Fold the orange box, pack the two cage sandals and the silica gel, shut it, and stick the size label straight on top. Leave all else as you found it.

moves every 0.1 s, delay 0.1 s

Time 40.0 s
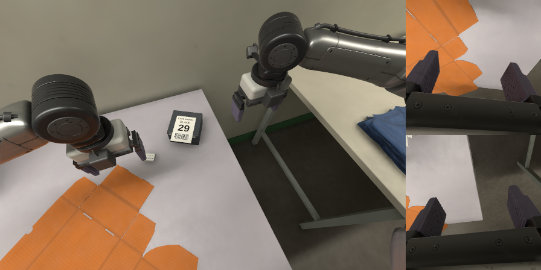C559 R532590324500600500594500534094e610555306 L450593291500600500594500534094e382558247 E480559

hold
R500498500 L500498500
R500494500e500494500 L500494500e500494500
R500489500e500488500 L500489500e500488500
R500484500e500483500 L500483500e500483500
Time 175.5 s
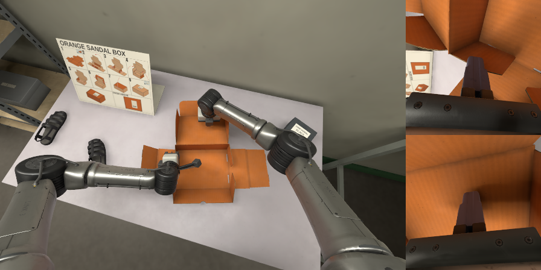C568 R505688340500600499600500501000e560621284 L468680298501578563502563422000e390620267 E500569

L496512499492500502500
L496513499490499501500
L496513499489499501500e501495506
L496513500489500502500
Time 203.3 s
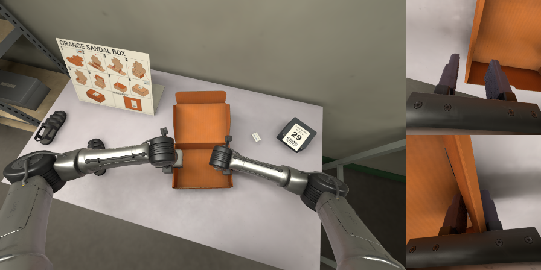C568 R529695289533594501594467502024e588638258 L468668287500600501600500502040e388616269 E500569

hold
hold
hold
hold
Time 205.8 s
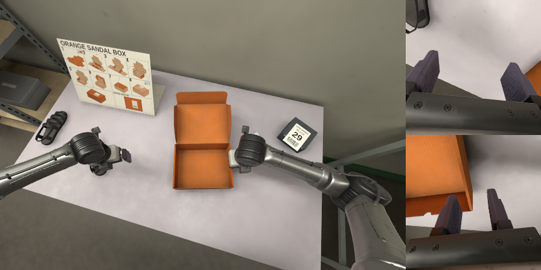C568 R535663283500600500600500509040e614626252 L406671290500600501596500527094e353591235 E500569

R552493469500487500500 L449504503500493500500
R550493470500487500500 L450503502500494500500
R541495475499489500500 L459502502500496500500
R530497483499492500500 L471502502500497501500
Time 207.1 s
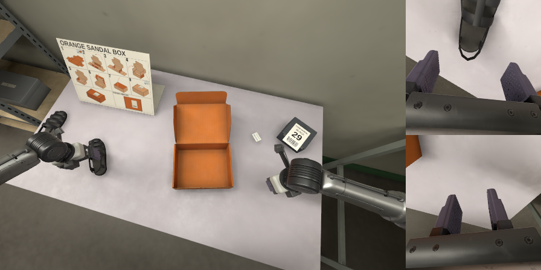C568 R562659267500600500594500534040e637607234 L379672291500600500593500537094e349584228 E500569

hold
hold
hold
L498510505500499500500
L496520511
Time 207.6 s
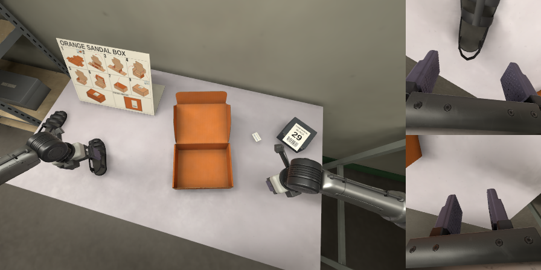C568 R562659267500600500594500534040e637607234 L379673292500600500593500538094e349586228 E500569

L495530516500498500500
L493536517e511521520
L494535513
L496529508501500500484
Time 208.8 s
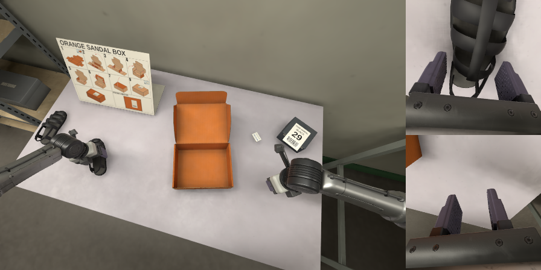C568 R562659267500600500594500534040e637607234 L376694299500600501592500540065e356598238 E500569

hold
L500499500
L500497500
L500494500
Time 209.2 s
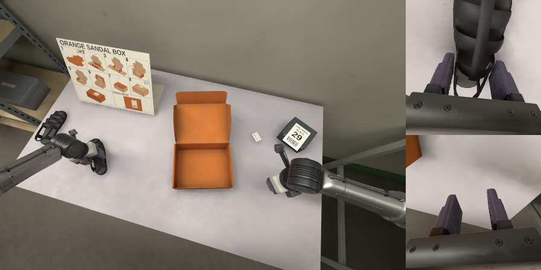C568 R562659267500600500594500534040e637607234 L376693299500600501592499540053e355597237 E500569

L500483500
L500471500
L499467500
L500472500
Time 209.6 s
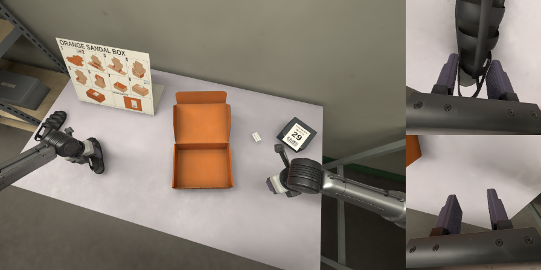C568 R562659267500600500594500534040e637607234 L376684299500600501592500540043e353592234 E500569

R500500500 L500484500
hold
L500500500500500500490
hold
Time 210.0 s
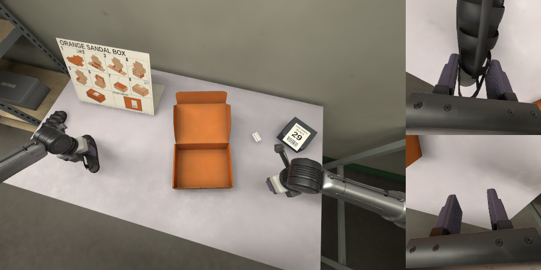C568 R562659267500600500594500534040e637607234 L376679299500600501592500540041e352590233 E500569

hold
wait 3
L500486500
L502473500
L512468497500506500500
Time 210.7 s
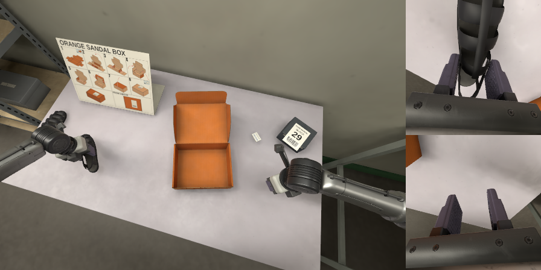C568 R562659267500600500594500534040e637607234 L376675299500600501592500540041e351589233 E500569

L526471493500513500500
L543482489500520500500
L555493486499525500500
L561499485499528500500e507511517
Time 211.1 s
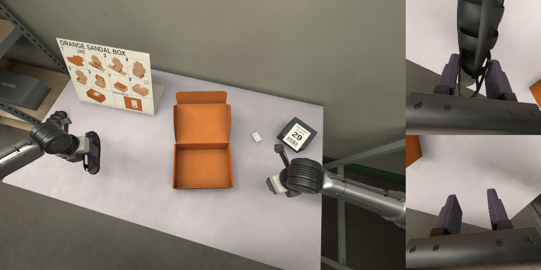C568 R562659267500600500594500534040e637607234 L393665295500600501599500513041e351586233 E500569

L560499485500529500500e510513521
L560499485500529500500e512516523
L560499485500529500500
L560499486500529500500
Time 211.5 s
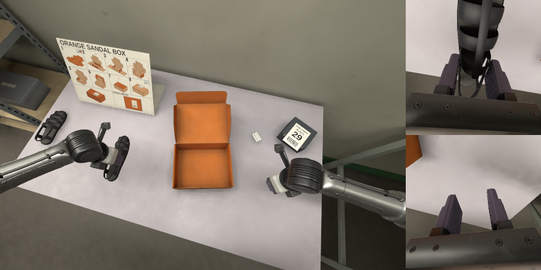C568 R562659267500600500594500534040e637607234 L419665288500600501595501470041e356593242 E500569

L560499488499528500500
L561499497499528500500
L560498506500529499500e538520544
L560498512500529499500e543516546
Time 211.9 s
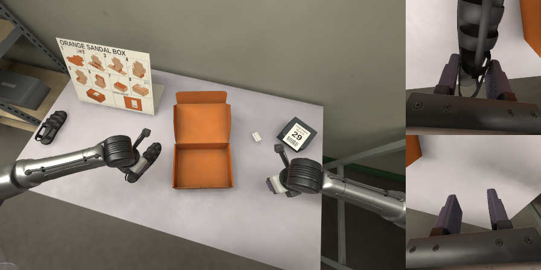C568 R562659267500600500594500534040e637607234 L442664286500600500578500437041e365601254 E500569

L560498514500528500500e548514544
L560498515500528500500e552511542
L560498515500529500500e553506539
L560498515500529500500
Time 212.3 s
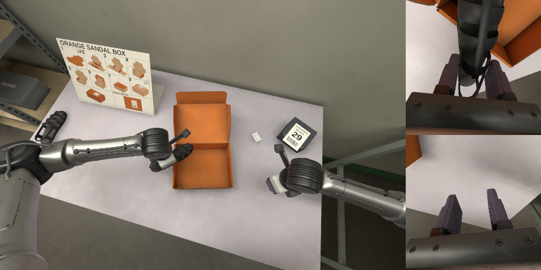C568 R562659267500600500594500534040e637607234 L471663292500600500540500408041e391608277 E500569

L559499515501528499500
L551505513501524499500
L538511510500518500500
L521522505500510500500
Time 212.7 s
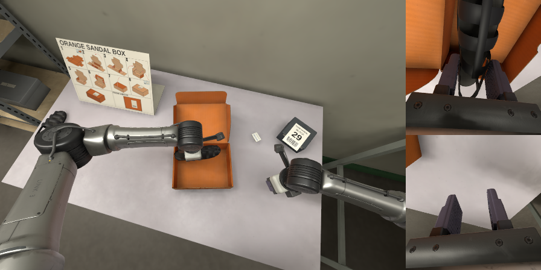C568 R562659267500600500594500534040e637607234 L492665298500600500505500400041e412609287 E500569

L507532502
L499542500
L498545500500500500500
L499540500
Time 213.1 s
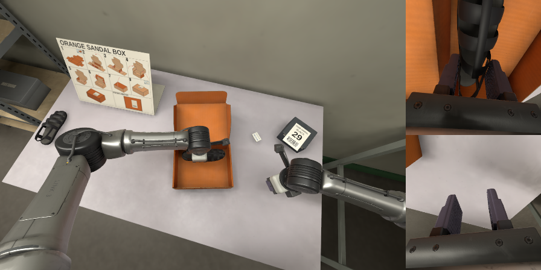C568 R562659267500600500594500534040e637607234 L494682298500600500502500400041e416617284 E500569

L500531500e506511494
L500521500e504506497
L500512500
L499505500
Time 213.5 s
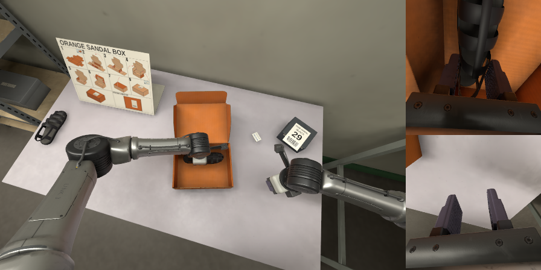C568 R562659267500600500594500534040e637607234 L495691299500600500502500400041e419620282 E500569

hold
L499504499501500500500
hold
L500500500500500500500
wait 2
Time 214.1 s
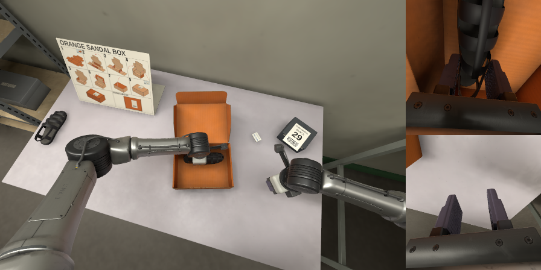C568 R562659267500600500594500534040e637607234 L495691299501600500501500400041e418620282 E500569

hold
L500500500
hold
hold
hold
L500500500500500500523
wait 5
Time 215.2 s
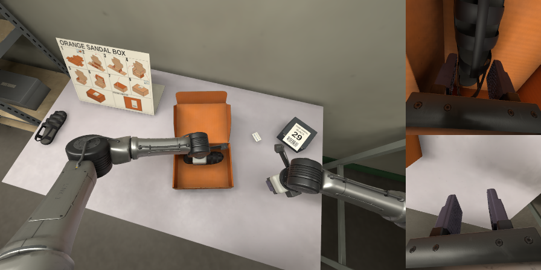C568 R562659267500600500594500534040e637607234 L495691299501600500501500400056e418620282 E500569

hold
hold
R501500505 L499492499501500501500
R502500509 L499481498
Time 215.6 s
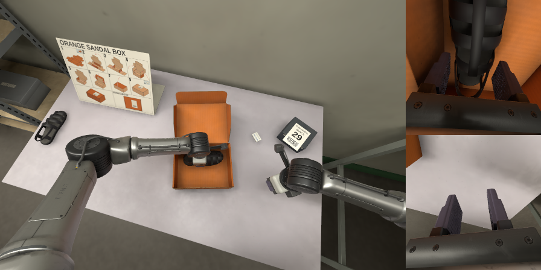C568 R562659267500600500594500534040e637607234 L495691299500600500501500400064e418620282 E500569

R503500507 L499464499
R504500502 L498452499500500500530
R505500499 L491451495500501500500
R505500499 L481459489499503500500
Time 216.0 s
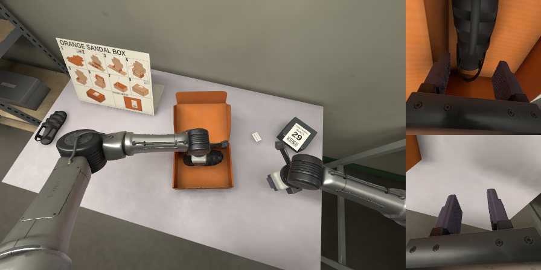C568 R564659270500600500594500534040e637606234 L494675298500600501501501400064e413612285 E500569

R504500499 L465475481499506500500
R504500499 L452491475500509500500e452486486
R504501499 L445499470500510500500
R504500499 L444499470499510500500
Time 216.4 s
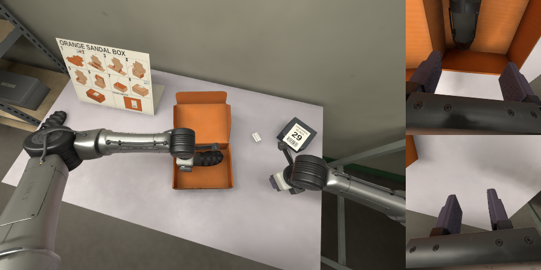C568 R566659269500600500594500534040e639604232 L478665289500600501491501400094e394606280 E500569

R505500499 L445499470499510501500
R505500499 L445500470500511501500
R504500499 L444500470500511500500
R504500499 L444499471499510500500
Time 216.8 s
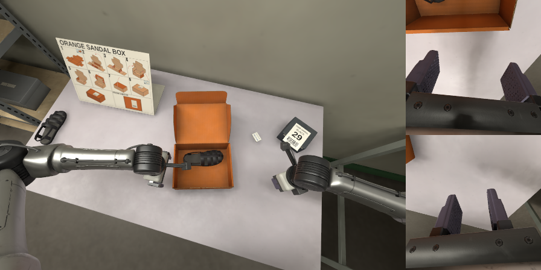C568 R568659269500600500594500533040e640602231 L457665278500600501478501403094e377601269 E500569

R504500499 L444499474499510500500
R505500499 L445499478500510500500
R505500499 L445499482500510501500
R504500499 L445499485500510501500
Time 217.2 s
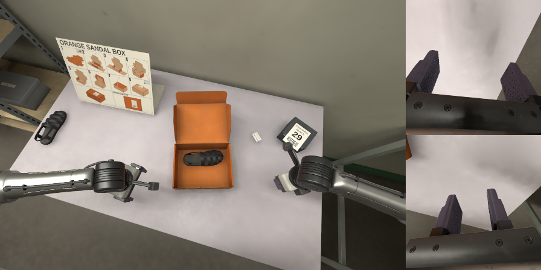C568 R570659269500600500594500534040e641600230 L430664266500600501461501408094e354588242 E500569

R505500499 L445499483500510500500
R505500498 L445499476500510500500
R505500498 L445499466499510500500
R504500498 L445500458499510500500
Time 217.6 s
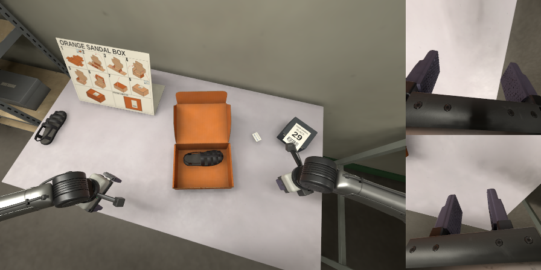C568 R572659268500600500594500533040e642599228 L409664259500600501449501414094e347578223 E500569

R504501499 L445499456500510500500
R505500499 L444499457500510501500e504462439
R505500499 L445499462500511501500e508466448
R505500499 L446499468500511500500e510471461
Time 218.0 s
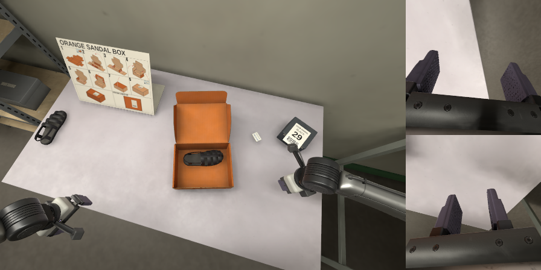C568 R574659267500600500594500534040e643596227 L382664239500600500436500424094e347558191 E500569

R505500500 L444499470500510500500
R505500501 L444499471500510500500
R504500500 L445499471500510500500e507477490
R504500500 L447498472500510500500e506482494
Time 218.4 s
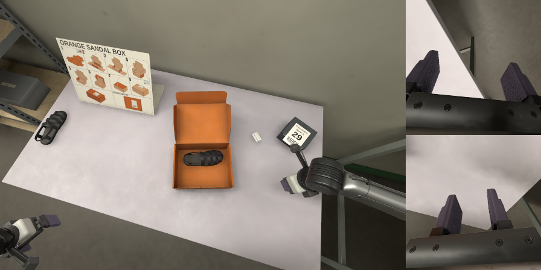C568 R576659267500600500594500533040e644594226 L358664226500600500425501434094e351547182 E500569

R504500500 L456499477500509501500
L468499484500507501500
R502499501 L484499492
L495500497
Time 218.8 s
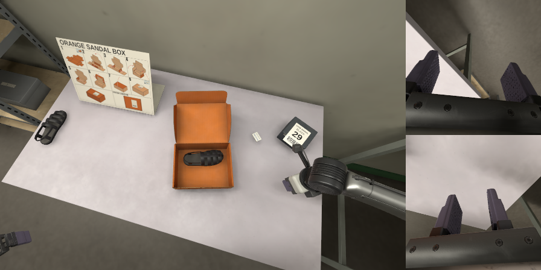C568 R577659267500600500594500534040e644593225 L342663217500600501418500443094e352543182 E500569

hold
hold
hold
B501505494
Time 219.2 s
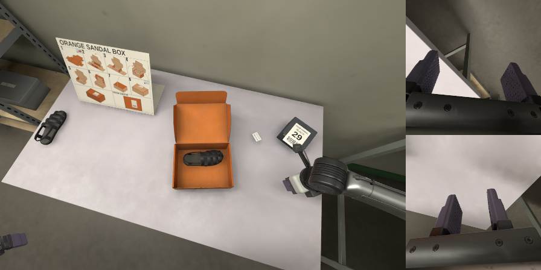C568 R577659267500600500594500534040e645593225 L341663217500600501418500443094e352543182 E500569

B503512484
B506522472
B508531461
B509540450
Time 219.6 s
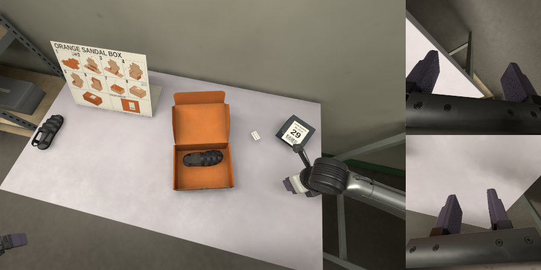C568 R577659267500600500594500534040e643593223 L342663216500600501418500443094e349543185 E500569

B509548441
B508555435
B506560429
B503564424
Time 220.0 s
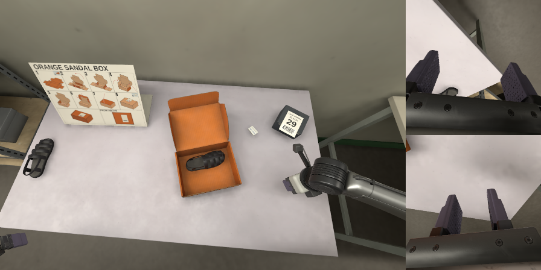C568 R577659267500600500594500534040e642593221 L341663217500600501418500443094e348543186 E500569

B500567422
B496567421
B491566422
B488562425
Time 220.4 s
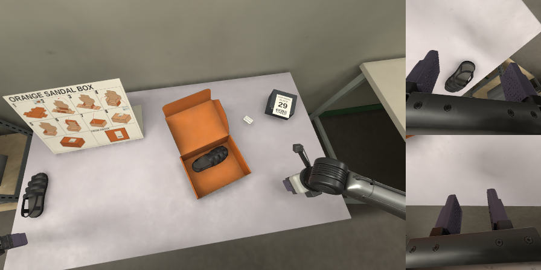C568 R577659267500600500594500533040e645593225 L341663217500600501418500443094e352543182 E500569

B486557430
B485551437
B485544445
B485535453
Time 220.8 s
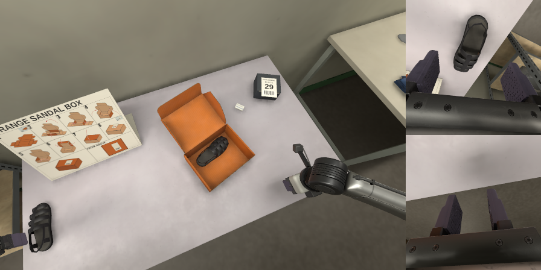C568 R577659267500600500594500533040e643593221 L341663217500600500418500443094e349543184 E500569

B487526463
R502500500 B491517475
B496509487
hold
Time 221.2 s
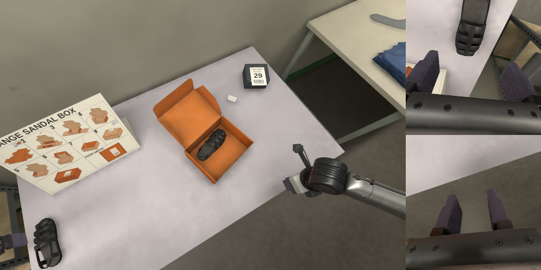C568 R577659267500600500594500534040e644593225 L341663216500600500418500443094e351543183 E500569

hold
hold
hold
hold
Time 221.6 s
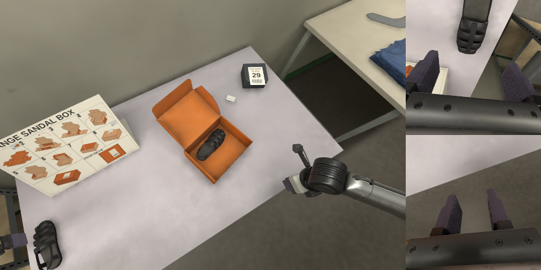C568 R577659267500600500594500534040e644593225 L341663217500600500418500443094e352543182 E500569

hold
hold
L503510498
L506522495
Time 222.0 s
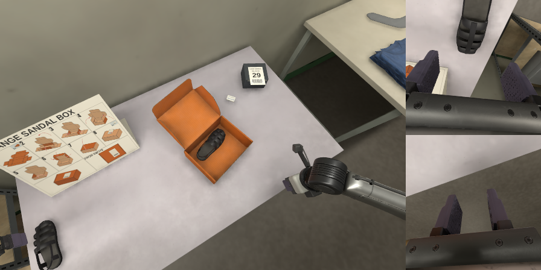C568 R577659267500600500594500534040e644593225 L341663216500600501418500443094e351544183 E500569

L510536492500499500500
L512543490
L511543491
L508538492
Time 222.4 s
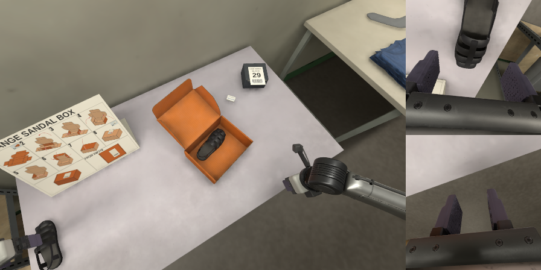C568 R577659267500600500594500534040e644593225 L346679213500600501418500442094e347556191 E500569

L505530494499500500500
L503524496499500500484
L501516498
L500509500
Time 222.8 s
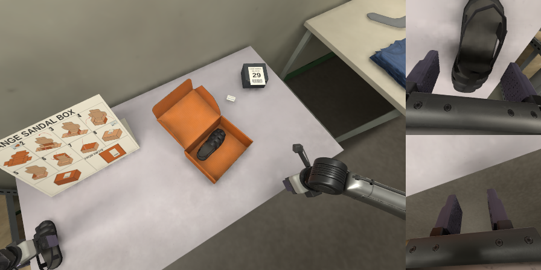C568 R577659267500600500594500534040e644593225 L348692211500600500418500443094e346565197 E500569

hold
L500501500
hold
L500500500500500500460
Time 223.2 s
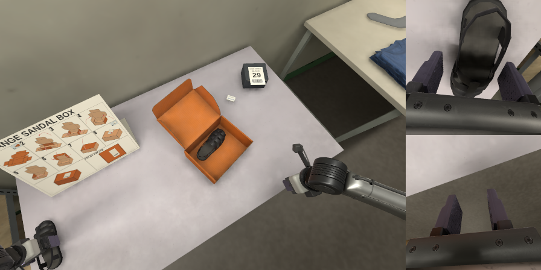C568 R577659267500600500594500534040e644593225 L348693211500600500418500443078e346566198 E500569

L500500500500500500460
L500500500500500500465
hold
L500499500
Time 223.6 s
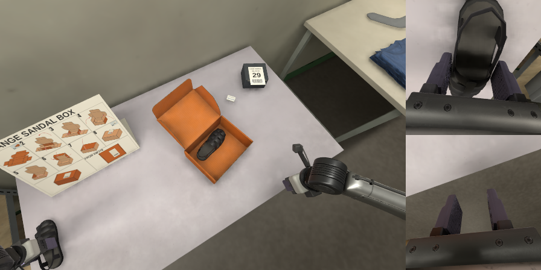C568 R577659267500600500594500534040e644593225 L348693211500600500418500442058e346566198 E500569

L500497500e501497500
Re500499501 L500493500e500493500
Re500500501 L500483500e501484496
L500472500e503474488
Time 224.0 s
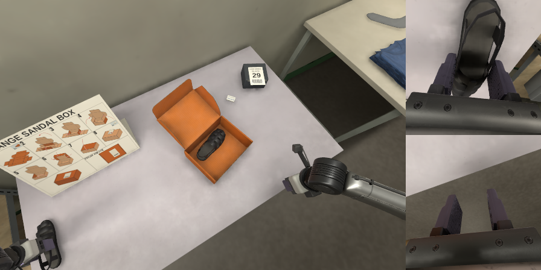C568 R577659267500600500594500534040e644593225 L348691211500600500418500442047e346562197 E500569

L500468500e504470488
L500472500
L500484500
L500494500
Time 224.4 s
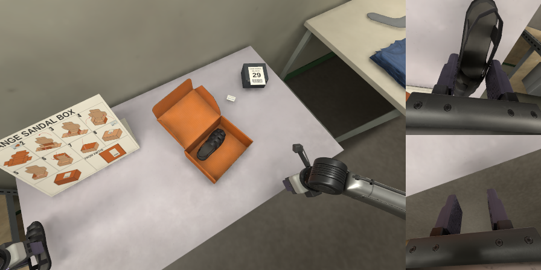C568 R577659267500600500594500534040e645593225 L348679211500600500418500443043e347553193 E500569

hold
L500500500500500500490
L500498500
L500487500
